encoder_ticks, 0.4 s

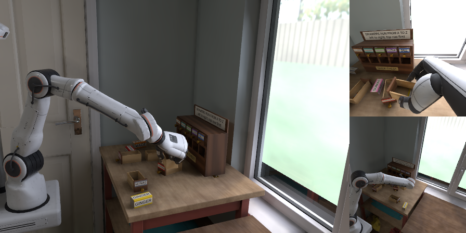R joints 36 14 100 40 66 -61, 643 -151 125, 11 61 -79, 98 -17 1, 29, tips 21 31 177, 21 100 178, 9 64 89, -14 61 79, -31 59 72. Torso joints 375. Base. Camera 192 -1229 600, 39 89 -25, 92 -39 3
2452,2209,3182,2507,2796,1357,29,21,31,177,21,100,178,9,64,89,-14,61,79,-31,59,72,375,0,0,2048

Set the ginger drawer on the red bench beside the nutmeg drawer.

2448,2265,3090,2385,3015,1212,14,23,61,170,25,74,171,9,63,89,-15,61,79,-30,59,72,375,0,0,2048
